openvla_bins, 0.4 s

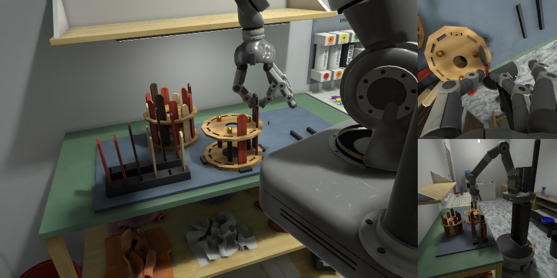R 144 -115 886, 13 89 44, 97 -2 -26, 9, tips 0 -18 175, 30 95 176, 0 14 178, -30 100 174. Base. Camera 521, -6 -89 -46

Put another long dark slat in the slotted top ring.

85 100 109 128 110 119 44 128 125 128 128 145 117 128 131 128 128 142 118 128 128 128
